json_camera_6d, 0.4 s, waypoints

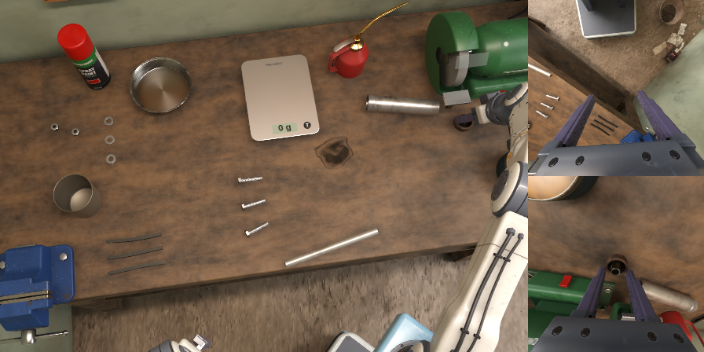R 490 -140 1273, -9 0 100, -96 25 -8, 38. L -132 327 919, 0 30 95, -60 76 -24, 80. Camera 1210, 0 -30 -95
{"right": {"position": [0.490, -0.140, 1.273], "rotation": [0.252, 0.967, 0.019, -0.964, 0.253, -0.084], "gripper": 0.038}, "left": {"position": [-0.132, 0.327, 0.919], "rotation": [0.799, 0.574, -0.178, -0.602, 0.761, -0.242], "gripper": 0.080}}

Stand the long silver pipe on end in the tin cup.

{"right": {"position": [0.454, -0.119, 1.194], "rotation": [-0.007, 1.000, 0.023, -1.000, -0.006, -0.024], "gripper": 0.038}, "left": {"position": [-0.132, 0.328, 0.919], "rotation": [0.799, 0.575, -0.178, -0.602, 0.761, -0.242], "gripper": 0.080}}
